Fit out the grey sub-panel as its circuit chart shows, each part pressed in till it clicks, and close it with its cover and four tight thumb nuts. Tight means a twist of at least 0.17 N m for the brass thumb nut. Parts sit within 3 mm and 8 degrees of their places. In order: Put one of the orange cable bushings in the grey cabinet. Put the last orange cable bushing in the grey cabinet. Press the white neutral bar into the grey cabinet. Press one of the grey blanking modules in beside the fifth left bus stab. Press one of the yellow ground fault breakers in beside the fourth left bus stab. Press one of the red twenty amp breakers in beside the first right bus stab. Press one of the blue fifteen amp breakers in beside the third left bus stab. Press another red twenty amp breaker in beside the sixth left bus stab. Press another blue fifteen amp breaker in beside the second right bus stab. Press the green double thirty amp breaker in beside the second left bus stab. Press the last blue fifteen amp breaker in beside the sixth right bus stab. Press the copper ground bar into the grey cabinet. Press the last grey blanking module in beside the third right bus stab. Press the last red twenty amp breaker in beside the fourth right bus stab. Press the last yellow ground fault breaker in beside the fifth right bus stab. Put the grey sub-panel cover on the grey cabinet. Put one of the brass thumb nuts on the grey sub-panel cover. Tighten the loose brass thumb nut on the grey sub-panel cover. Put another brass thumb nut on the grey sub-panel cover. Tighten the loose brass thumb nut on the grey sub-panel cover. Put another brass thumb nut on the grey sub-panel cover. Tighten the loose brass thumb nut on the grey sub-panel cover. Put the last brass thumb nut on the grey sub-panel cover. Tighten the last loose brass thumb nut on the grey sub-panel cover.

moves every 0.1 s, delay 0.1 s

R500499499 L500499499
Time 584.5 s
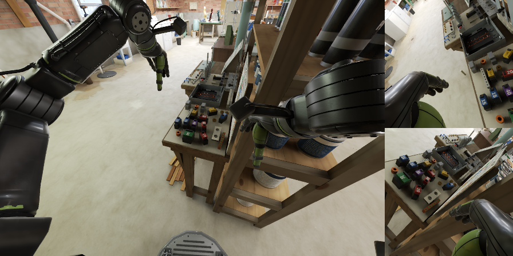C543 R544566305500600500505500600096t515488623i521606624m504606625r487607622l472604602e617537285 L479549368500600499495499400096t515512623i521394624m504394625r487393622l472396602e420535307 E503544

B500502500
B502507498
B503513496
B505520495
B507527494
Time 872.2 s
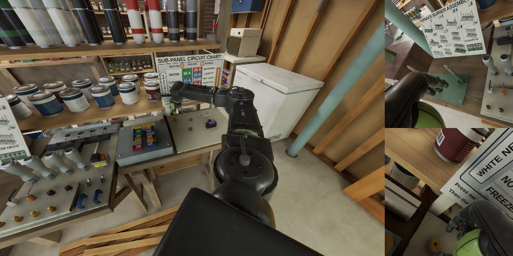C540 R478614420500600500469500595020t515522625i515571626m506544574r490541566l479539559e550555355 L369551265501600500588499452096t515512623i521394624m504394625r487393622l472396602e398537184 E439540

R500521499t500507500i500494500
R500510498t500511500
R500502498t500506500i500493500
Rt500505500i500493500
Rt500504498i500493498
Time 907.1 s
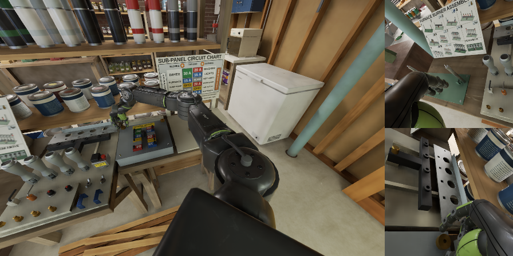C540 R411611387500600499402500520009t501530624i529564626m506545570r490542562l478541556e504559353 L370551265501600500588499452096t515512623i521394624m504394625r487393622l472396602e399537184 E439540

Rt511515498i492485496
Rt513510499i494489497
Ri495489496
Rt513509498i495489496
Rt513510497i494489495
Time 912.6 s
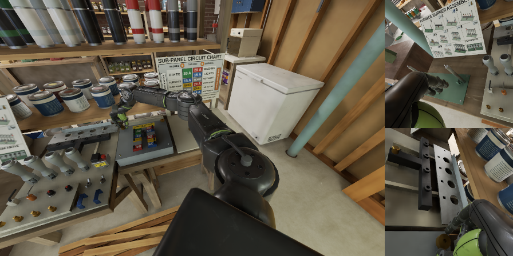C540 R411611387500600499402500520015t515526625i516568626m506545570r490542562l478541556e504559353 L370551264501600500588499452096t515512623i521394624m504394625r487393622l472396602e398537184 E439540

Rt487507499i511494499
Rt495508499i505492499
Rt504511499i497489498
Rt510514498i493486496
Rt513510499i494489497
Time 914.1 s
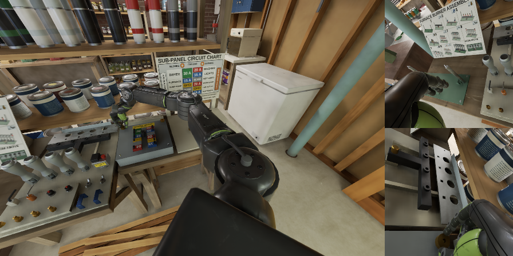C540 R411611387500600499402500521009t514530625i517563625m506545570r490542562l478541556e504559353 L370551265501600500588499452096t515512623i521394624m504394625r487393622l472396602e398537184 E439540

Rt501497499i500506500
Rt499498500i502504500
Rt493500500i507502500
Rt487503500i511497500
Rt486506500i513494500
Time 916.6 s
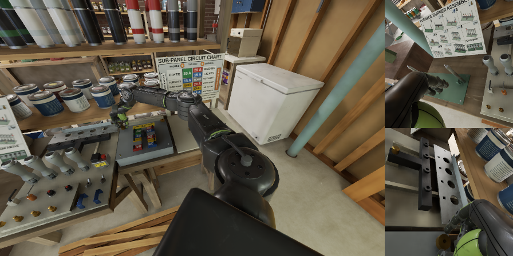C540 R411611387500600499402500520015t510526624i520568626m506545570r490542562l478541556e504559353 L370551265501600500588499452096t515512623i521394624m504394625r487393622l472396602e399537184 E439540

Rt497509500i504492499
Rt506513499i497488498
Rt511515498i492485496
Rt513509499i494489497
Rt512509498
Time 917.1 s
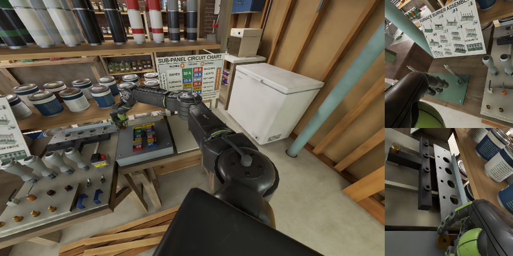C540 R411611387500600499402500521000t502536624i528558626m506545570r490542562l478541556e504559353 L370551265501600500588499452096t515512623i521394624m504394625r487393622l472396602e398537184 E439540

Rt512509498i495490496
Rt511510497i494489495
Rt511511497
Rt511512496i495488495
Rt512513496i496488495
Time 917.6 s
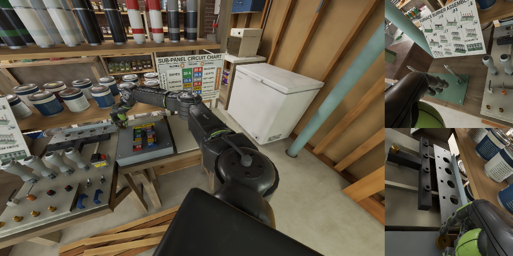C540 R411611387500600499402500520005t506533625i524561626m506545570r490542562l478541556e504559353 L370551265501600500588499452096t515512623i521394624m504394625r487393622l472396602e399537184 E439540

Ri496488495
hold
Rt501500499i499501500
Rt499498499i501504500
Rt498496499i501505500
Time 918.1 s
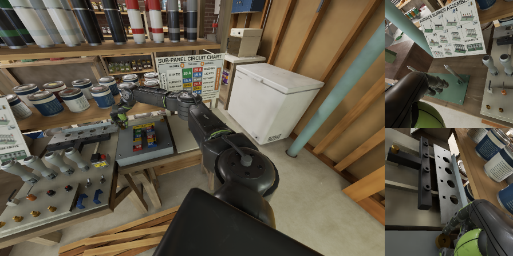C540 R411611387500600499402500520009t511530625i520563626m506545570r490542562l478541556e504559353 L370551265501600500588499452096t515512623i521394624m504394625r487393622l472396602e398537184 E439540

Rt497498500i503503500
Rt494501500i506500500
Rt492504500i508496500
Rt492506500i508494500
Rt496507500i503494500
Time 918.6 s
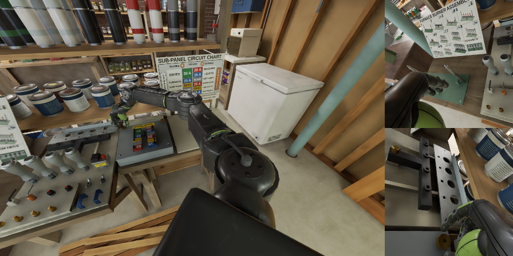C540 R411611387500600499402500521011t503529624i528565626m506545570r490542562l478541556e504559353 L370551265501600500588499452096t515512623i521394624m504394625r487393622l472396602e399537184 E439540

Rt503510499i497491498
Rt510513498i493486496
Rt511514497i493486495
Rt513509499i495489496
Rt512508499
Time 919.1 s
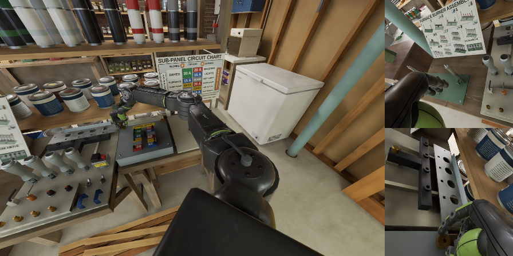C540 R411611387500600499402500521000t502537624i527559625m506545570r490542562l478541556e504559353 L370551265501600500588499452096t515512623i521394624m504394625r487393622l472396602e399537184 E439540

Ri496490496
hold
Ri495489496
hold
Rt511510498
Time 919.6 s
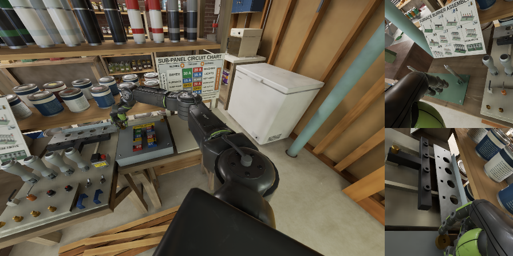C540 R411611387500600499402500520003t504535624i526560626m506545570r490542562l478541556e504559353 L370551265501600500588499452096t515512623i521394624m504394625r487393622l472396602e399537184 E439540

Ri497489496
Ri497489496
Rt505511498i497490497
Rt499503499i501498499
Rt495498500i504503500
Rt497496500i502504500
Rt503494500i497506500
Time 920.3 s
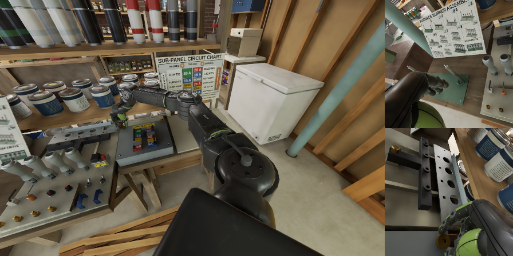C540 R411611387500600499402500521004t502534624i528561626m506545570r490542562l478541556e504559353 L370551265501600500588499452096t515512623i521394624m504394625r487393622l472396602e398537184 E439540

Rt510493500i491506500
Rt513495500i488505500
Rt499501500i501499500
Rt501500500i498500500m500499502r500499501l500500501
Rt504498500i496500500m500499505r500500502l500500502
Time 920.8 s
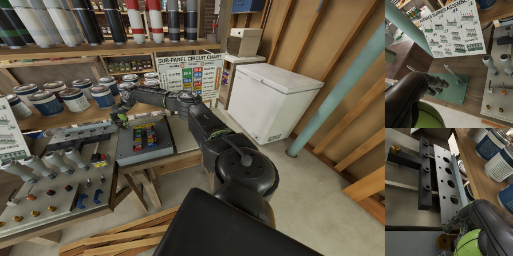C540 R411611387500600499402500521014t509528624i522567626m506545570r490542562l478541556e504559353 L370551265501600500588499452096t515512623i521394624m504394625r487393622l472396602e398537184 E439540

hold
R500499499i496501500r500500502
R500501499l501499501
R501502498r500499501
Rr500499501
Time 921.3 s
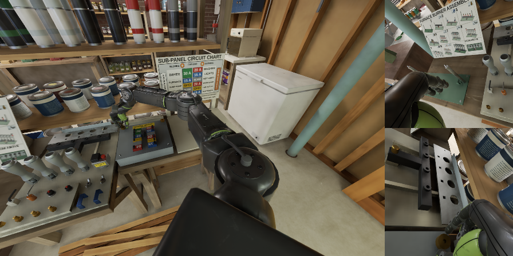C540 R411612387500600499402500520016t515525624i515569626m506544574r490542565l478540559e504559353 L370551265501600500588499452096t515512623i521394624m504394625r487393622l472396602e399537184 E439540

Rl500499501
Rr500499501
hold
R501498498
R501497496
R501497495t500505500i500494500
hold
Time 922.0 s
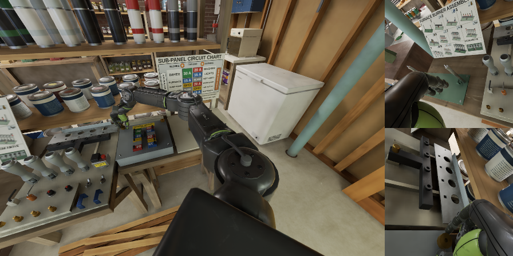C540 R411612386500600499402500520016t515525624i515569626m506544574r490540566l478539560e505559353 L370551265501600500588499452096t515512623i521394624m504394625r487393622l472396602e399537184 E439540

Rt500505500i500493500
Rt500504500i500498499
Rt501509497i502487496m500500499r500500499l501500499
Rt502521493i504476491m500500497r500500497l501500497
Rt503531487i506467485
Rm500500497r500500497l501500497
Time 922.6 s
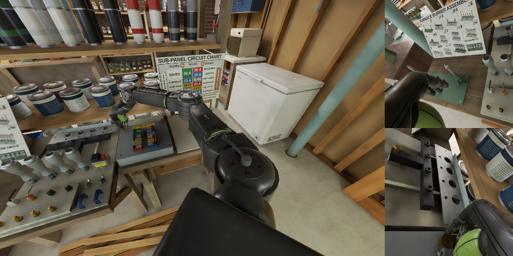C540 R411612386500600499402500520008t515530624i515563626m507544573r490540564l479539558e505559353 L370551265501600500588499452096t515512623i521394624m504394625r487393622l472396602e399537184 E439540

Ri506468485m500500497r500500497l501501497
Rm500500497r500500497
R501498499501502500500m500500497r500500497l500500498
R501498499501507500500t503529488i505469486m500500497r500500497l500500498
R501498499500512500500
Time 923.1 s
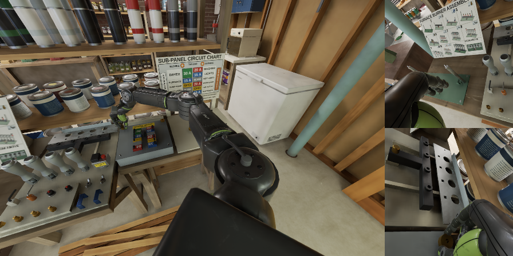C540 R411612386500600500403500525008t514531624i516563626m507544567r491540559l479540553e506559354 L370551265501600500588499452096t515512623i521394624m504394625r487393622l472396602e399537184 E439540

R501498499500516500500t504527489i505470487m500500497r499501498l500501498
R501499499500519499500i504471487m500500497
R501499499500521499500t505526490i504472488m500500497l500501499
R501499499500519499500m500501498r500501499l500501499
R501499499500515500500
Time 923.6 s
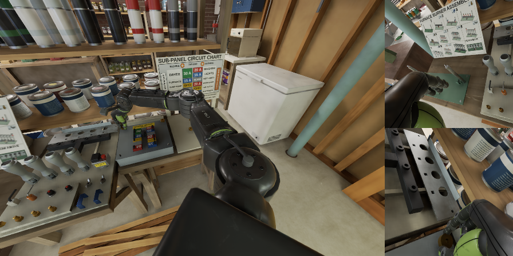C540 R411611386500600500415500553008t514531624i519563626m507544564r490541557l479541552e507557354 L370551265501600500588499452096t515512623i521394624m504394625r487393622l472396602e399537184 E439540

R501499499500510500500
Rt508525490r500502499
hold
hold
hold
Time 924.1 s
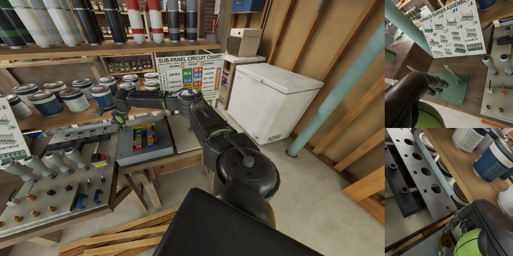C540 R411611386500600500422500563008t514531624i520563626m507545563r490543556l478541551e506556354 L370551265501600500588499452096t515512623i521394624m504394625r487393622l472396602e399537184 E439540

R501499498500506500500
R501499498500512499500e491494498
R501499498500518499500t508526490i501472488
R501499498500523499500
R501500498500525499500
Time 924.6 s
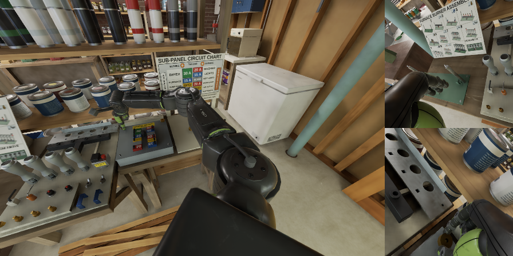C540 R411611386500600500437500578008t517531624i516563626m507545563r490543556l478541551e504554353 L370551265501600500588499452096t515512623i521394624m504394625r487393622l472396602e399537184 E439540

R501500498499524499500t504525490i505473489
R501500498499520499500
R501500498500515499500
R501500498500508500500
hold
